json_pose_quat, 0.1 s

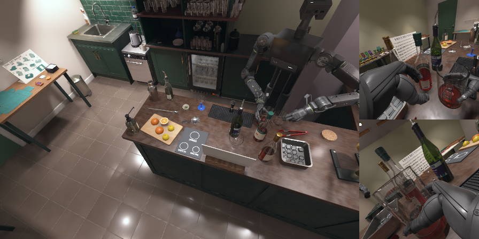R 469 125 103, 29 93 -21, 95 -30 0, 81, tips 12 -9 103, 17 91 102, 2 90 105, -11 89 102, -24 89 85. L 462 238 196, 3 -53 -84, -99 12 -10, 36, tips 12 -15 105, 20 -63 105, 5 -64 106, -8 -34 55, -18 -33 50. Base. Camera 1396 332 1141, -36 -50 -79, -73 68 -10
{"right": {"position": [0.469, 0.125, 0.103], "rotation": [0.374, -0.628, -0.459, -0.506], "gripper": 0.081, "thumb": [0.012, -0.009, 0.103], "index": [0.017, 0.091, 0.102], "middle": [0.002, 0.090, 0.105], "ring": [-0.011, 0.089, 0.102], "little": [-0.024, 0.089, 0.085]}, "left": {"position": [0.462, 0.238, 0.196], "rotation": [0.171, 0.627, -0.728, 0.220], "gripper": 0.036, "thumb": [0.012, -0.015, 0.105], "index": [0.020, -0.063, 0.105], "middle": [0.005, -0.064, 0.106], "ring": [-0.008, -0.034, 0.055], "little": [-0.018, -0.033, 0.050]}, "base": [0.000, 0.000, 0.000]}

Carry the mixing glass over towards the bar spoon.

{"right": {"position": [0.459, 0.112, 0.111], "rotation": [0.362, -0.634, -0.445, -0.518], "gripper": 0.072, "thumb": [0.014, 0.029, 0.103], "index": [0.017, 0.067, 0.107], "middle": [0.003, 0.072, 0.106], "ring": [-0.009, 0.078, 0.104], "little": [-0.024, 0.088, 0.086]}, "left": {"position": [0.465, 0.246, 0.205], "rotation": [0.178, 0.647, -0.701, 0.243], "ring": [-0.009, -0.034, 0.055], "little": [-0.017, -0.033, 0.050]}}
